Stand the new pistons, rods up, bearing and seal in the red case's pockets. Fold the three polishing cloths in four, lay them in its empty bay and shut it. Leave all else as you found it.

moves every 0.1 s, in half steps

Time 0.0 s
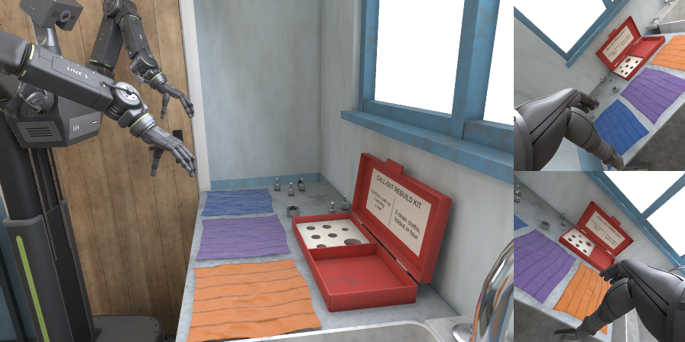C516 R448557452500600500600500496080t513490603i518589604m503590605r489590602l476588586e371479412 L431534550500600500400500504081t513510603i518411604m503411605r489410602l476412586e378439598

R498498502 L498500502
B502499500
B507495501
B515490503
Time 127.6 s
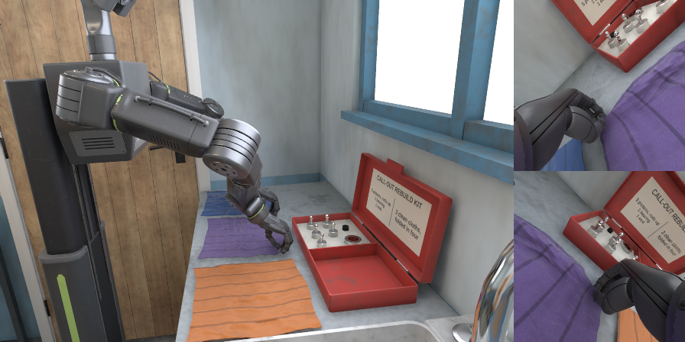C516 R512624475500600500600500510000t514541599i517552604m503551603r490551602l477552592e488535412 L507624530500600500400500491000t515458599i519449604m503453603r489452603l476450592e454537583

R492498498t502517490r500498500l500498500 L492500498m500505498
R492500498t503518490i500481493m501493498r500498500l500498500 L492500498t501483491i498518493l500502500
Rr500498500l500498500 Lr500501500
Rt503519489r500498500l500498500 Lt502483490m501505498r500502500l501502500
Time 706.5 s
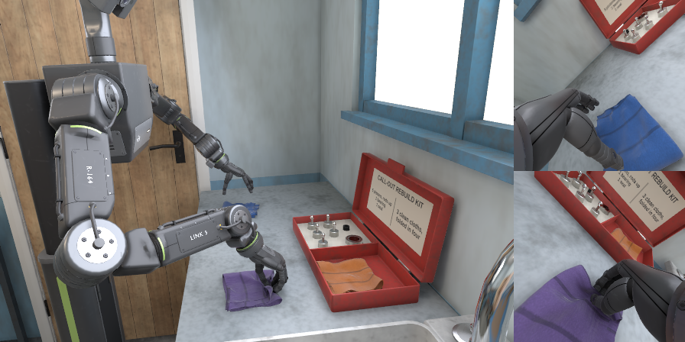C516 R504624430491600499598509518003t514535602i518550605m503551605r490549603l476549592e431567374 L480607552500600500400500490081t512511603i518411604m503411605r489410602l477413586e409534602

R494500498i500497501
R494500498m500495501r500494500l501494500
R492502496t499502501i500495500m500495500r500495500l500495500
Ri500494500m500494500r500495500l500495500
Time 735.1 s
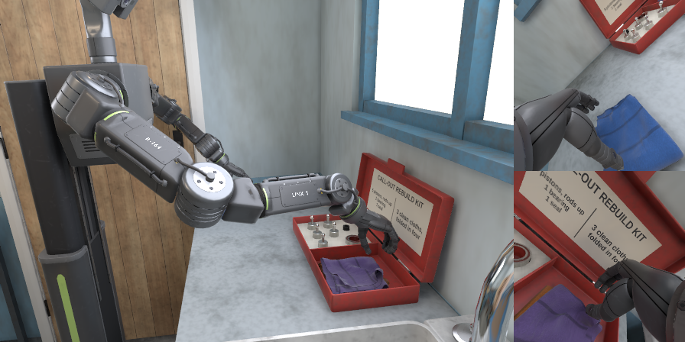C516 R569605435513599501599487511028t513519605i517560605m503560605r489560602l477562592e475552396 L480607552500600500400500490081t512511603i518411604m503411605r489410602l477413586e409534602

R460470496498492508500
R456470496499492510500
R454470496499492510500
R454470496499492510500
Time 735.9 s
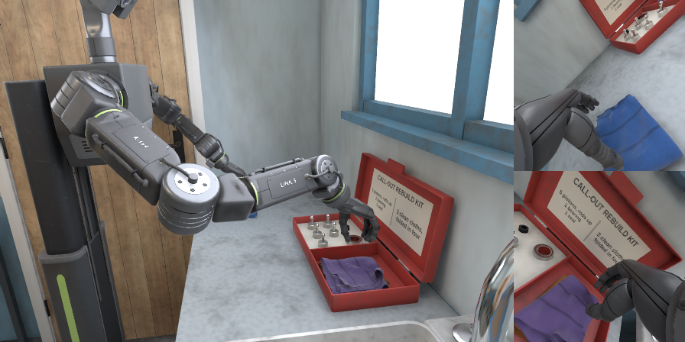C516 R556596434504600501598496519028t513519605i517560605m503560605r489560602l477562592e470549385 L479607552500600500400500490081t512511603i518411604m503411605r489410602l477413586e409534602

R496496498
hold
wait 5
R500500500
hold
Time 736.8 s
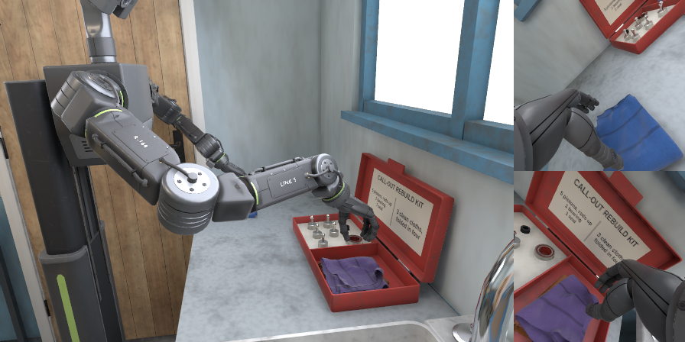C516 R556596434503600501598497519028t513519605i517560605m503560605r489560602l477562592e470549385 L480607552500600500400500490081t512511603i518411604m503411605r489410602l477413586e409534602

hold
hold
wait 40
R494506494498502504500
R490514493498504508500
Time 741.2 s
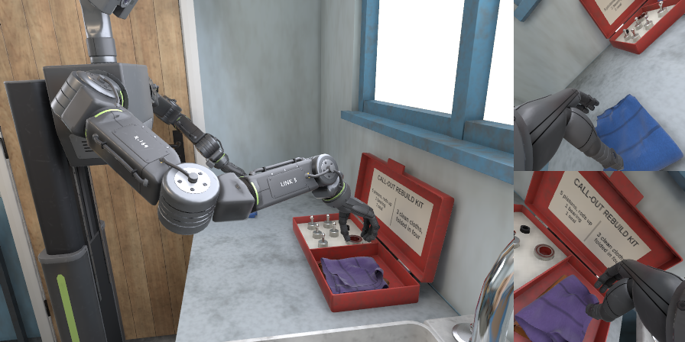C516 R556596434503600501598497519028t513519605i517560605m503560605r489560602l477562592e470549385 L480607552500600500400500490081t512511603i518411604m503411605r489410602l477413586e409534602

R485524489497506512500
R481530485497506516500e504498504
R481532483497506518500
R479534483497506518500
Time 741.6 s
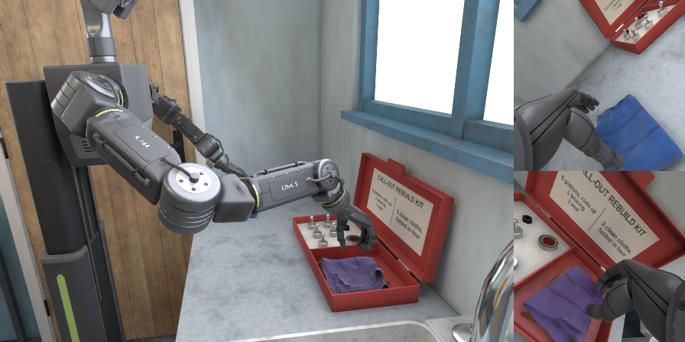C516 R554600432496600500599504516028t513519605i517560605m503560605r489560602l477562592e471549386 L480607552500600500400500490081t512511603i518411604m503411605r489410602l477413586e409534602

R479534483497506518500
R479534485497508518500
R481532487497506516500
R485530489497506514500
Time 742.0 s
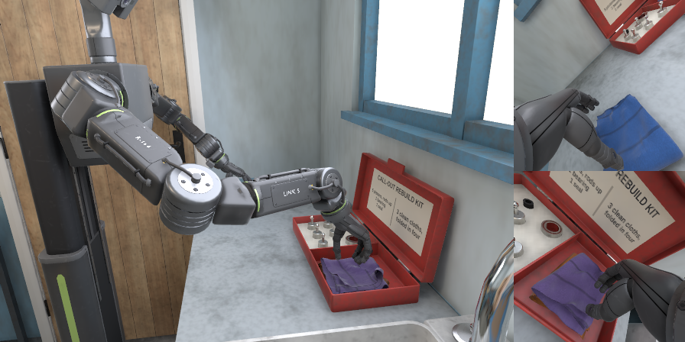C516 R550607429484599498598517511028t513519605i517560605m503560605r489560602l477562592e471550387 L480607552500600500400500490081t512511603i518411604m503411605r489410602l477413586e409534602

R487528491499504510500
R492526492498502508500
R494524496
R496522498
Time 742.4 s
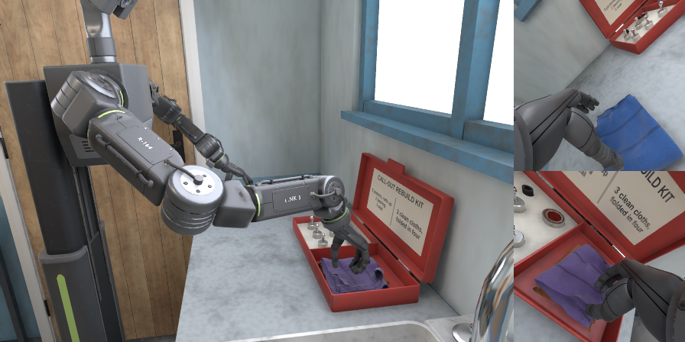C516 R548612428478598498597522509028t513519605i517560605m503560605r489560602l477562592e471551388 L480607552500600500400500490081t512511603i518411604m503411605r489410602l477413586e409534602

R496522498500500502500
R496522498500500504500
R496518498
R496514498
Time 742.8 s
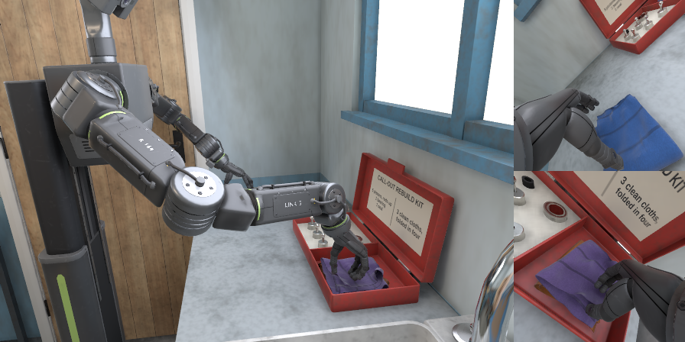C516 R548615428476597498597524509028t513519605i517560605m503560605r489560602l477562592e471552390 L480607552500600500400500490081t512511603i518411604m503411605r489410602l477413586e409534602

R498512498
R498510500
R498510500
R498510500
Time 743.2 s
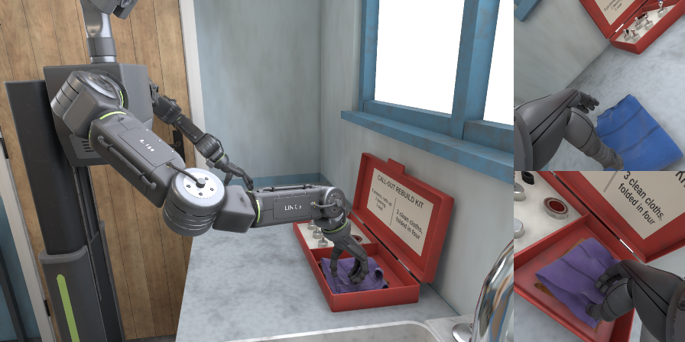C516 R548618428476597498597524509028t513519605i517560605m503560605r489560602l477562592e471553391 L480607552500600500400500490081t512511603i518411604m503411605r489410602l477413586e409534602

R496508498
R492504498
R490502499
R490500499
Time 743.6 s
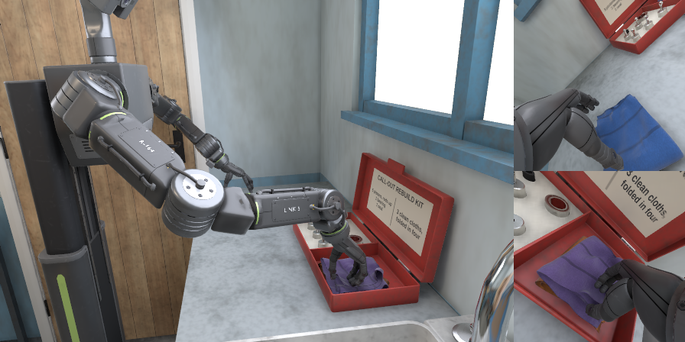C516 R547619428476597498597524509028t513519605i517560605m503560605r489560602l477562592e471554391 L480607552500600500400500490081t512511603i518411604m503411605r489410602l477413586e409534602

R490498499
R488498499
R488498497
R488498497
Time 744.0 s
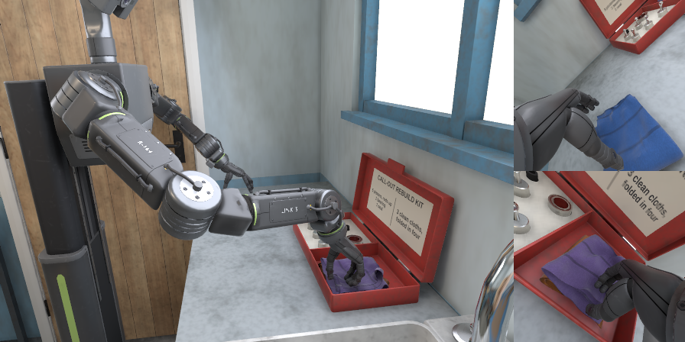C516 R546619428476597498597524509028t513519605i517560605m503560605r489560602l477562592e470554389 L480607552500600500400500490081t512511603i518411604m503411605r489410602l477413586e409534602

R488498497
R488500499
R488500499
R490498499
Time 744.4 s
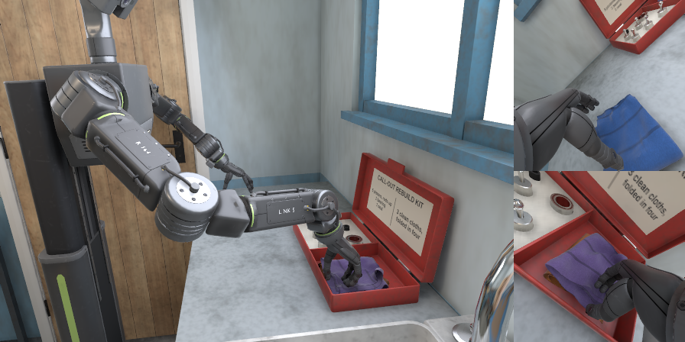C516 R544619428476597498597524509028t513519605i517560605m503560605r489560602l477562592e469554388 L480607552500600500400500490081t512511603i518411604m503411605r489410602l477413586e409534602

R492498498
hold
hold
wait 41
R500494500
